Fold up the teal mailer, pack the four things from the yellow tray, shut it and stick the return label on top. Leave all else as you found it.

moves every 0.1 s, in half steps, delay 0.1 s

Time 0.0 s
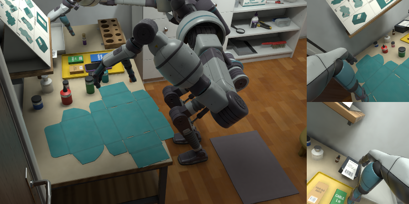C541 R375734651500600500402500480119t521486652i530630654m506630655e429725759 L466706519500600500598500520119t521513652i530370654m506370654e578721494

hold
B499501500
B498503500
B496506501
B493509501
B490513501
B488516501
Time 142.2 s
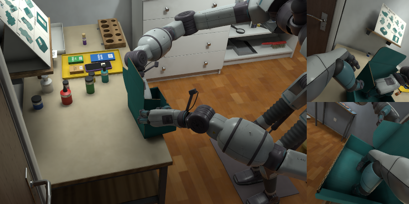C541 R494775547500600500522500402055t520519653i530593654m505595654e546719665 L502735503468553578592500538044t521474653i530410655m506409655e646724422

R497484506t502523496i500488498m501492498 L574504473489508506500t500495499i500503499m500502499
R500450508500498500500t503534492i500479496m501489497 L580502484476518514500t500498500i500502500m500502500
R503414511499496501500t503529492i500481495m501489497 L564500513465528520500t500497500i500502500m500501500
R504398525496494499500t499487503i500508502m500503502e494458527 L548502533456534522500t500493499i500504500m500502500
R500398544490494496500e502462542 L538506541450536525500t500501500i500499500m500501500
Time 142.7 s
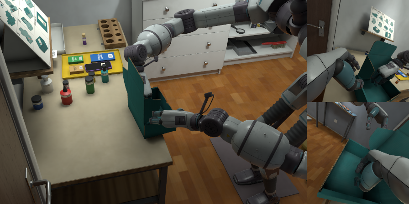C541 R494765549500600500523500403010t523549647i530575651m506584652e545716667 L516736500471563572595514526040t521472653i530412654m506411654e658717416

R491416557480494492500e514478553 L531506540454534523500i500499500
R493460540484496494500e514498535 L519504523474520514500
R496492516 L506502508492508503500
Ri500501500
L498502496
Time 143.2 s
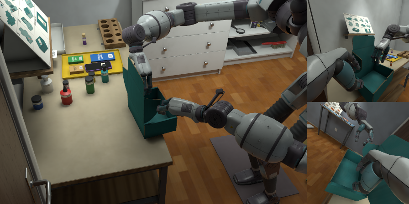C541 R494749558503599490527489404044t521526653i530590655m506590654e547711676 L523737507474578557595533499040t521472653i530412654m506412654e658712414

hold
hold
hold
R505510486506502503500 L497498494508494497500
R508514480510502504500 L497496492513490495500
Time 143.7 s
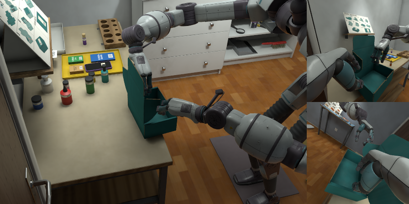C541 R494749558503599490526490404044t521526653i530590655m506590654e547711675 L523737507474578557595532499040t521472653i530412654m506412654e658712414

R498488517491498498500 L512500508490506505500
R480458572470496488500 L528502531464526518500
R472454602461506480500 L535502548449536526500
R470466595464518475500e544518568 L536504552449536526500
R470482571476534467500e539510558 L528508550451534520500
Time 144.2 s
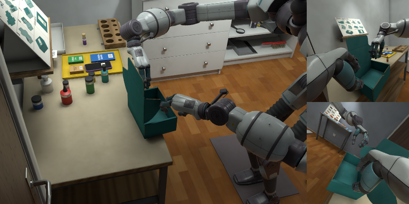C541 R492744566509597477525475406044t521526653i530590655m506590654e552713683 L527738511473584546590540482040t521472653i530412654m506412654e658711413

R472490548487546461500e535502551 L513516548454528512500
R475494536494554456500 L480522560460514493500
R476498538497556456500 L446532573465498476500
R475496539498558458500 L417540576472486466500e325526578
R475496539498558458500 L404550566476480464500
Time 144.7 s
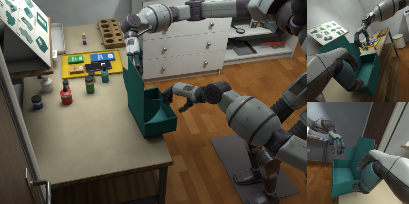C541 R486740578526587458475464410044t521526653i530590655m506590654e561714696 L526743524477596516583528452040t521472653i530412654m506412654e638713420

R477496536495558458500e535472557 L406562546483482471500
R480494536495558458500 L415574528489486479500
R482492535498558458500 L438594511492490488500
R477492531497556459500 L462602503495494493500e480536536
R461492519494546465500 L482582499e499528518
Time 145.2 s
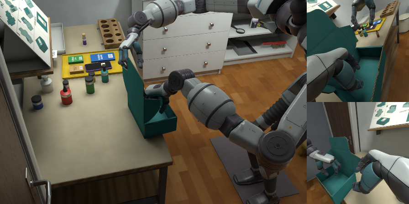C541 R480738588532572439420486442044t521526653i530590655m506590654e570705711 L504764535500600500592500461040t521472653i530412654m506412654e607721442

R441492502490534472500 L493548499
R416492479486520479500 L499528499
R395494460484510485500 L501528499
R383494447484504491500e426528397 L499528499
R394496438486502495500 L499528499
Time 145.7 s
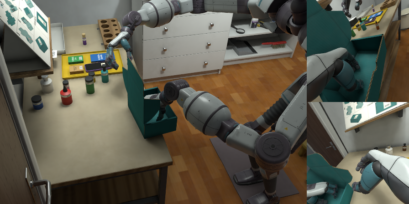C541 R463735586532559426408500461044t521526653i530590655m506590654e563707702 L503774535500600500592500462040t521473653i530413654m506412654e607724443

R460498420
R527502405 L501530499i500498500
R540502433 Lt500498500i500497501
Lm500499500
Lt500498500i500500501m500501500
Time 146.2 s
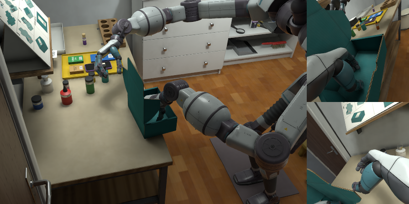C541 R456734566532553422408500462044t521526653i530590655m506590654e554711687 L503775535500600500592500462040t521473653i530413654m506412654e607725444

R494506500499500499500 Lt501495500i500502500m500502500
R496504499 Lt501491499i500504499m500503499
Lt501491499
Lt501493499i500503500m500501500
hold
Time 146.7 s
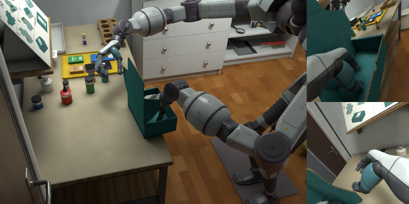C541 R456734566532553421408500462044t521526653i530590655m506590655e554711687 L503775535501600500592499462037t521472653i529414654m506414653e607725444

R493506499 Lt501495500i500501501m500499501
R491506498 Lt501496500
R493506499 Li500499500m500499500
Lt501497500m500499500
Li500498500
Lt501498500m500499500
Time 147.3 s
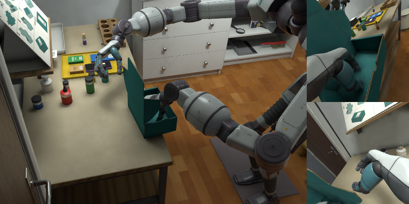C541 R455734566532553421408500462044t521526653i530590655m506590654e554712687 L503775535501600500592500462038t521473653i529415654m506413654e607725444

R501504501
R526506510e517492532 Li500498501
R552508518 L500528497t501499500
R566508517 Lt501498500
R568508506 Lt501497500
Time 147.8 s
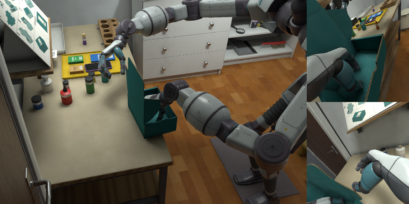C541 R461735568532553421407500462043t521527653i530590655m506590655e557710693 L503775535501600500592500462039t521473653i529415654m506413654e607725444

R563508488t500498500
R558510469t500496501e512488522 Li500499500
R545506451t500494501
R530502441
R511500432t501495500
